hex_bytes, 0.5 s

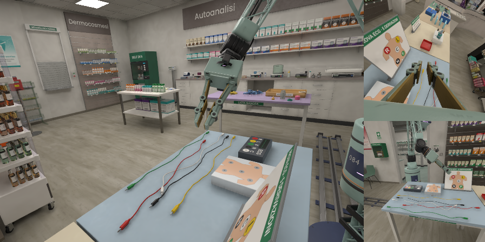R 59 174 544, -44 66 -61, -88 -20 42, 20. Camera 451, -2 30 95, 100 6 0

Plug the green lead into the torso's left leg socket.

5F5C6DAF980F90C931E36
